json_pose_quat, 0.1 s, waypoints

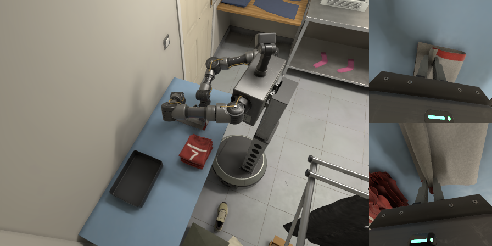R 316 171 44, -8 17 -98, 13 -97 -18, 13. L 507 202 42, 9 -8 -99, 14 -99 9, 13. Base. Camera -134 973 1573, 33 -41 -85, -84 -54 -6
{"right": {"position": [0.316, 0.171, 0.044], "rotation": [0.090, -0.993, -0.069, 0.034], "gripper": 0.013}, "left": {"position": [0.507, 0.202, 0.042], "rotation": [0.042, 0.996, 0.072, 0.043], "gripper": 0.013}, "base": [0.000, 0.000, 0.000]}

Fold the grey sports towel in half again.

{"right": {"position": [0.315, 0.177, 0.044], "rotation": [0.092, -0.993, -0.071, 0.035], "gripper": 0.022}, "left": {"position": [0.505, 0.207, 0.042], "gripper": 0.022}}
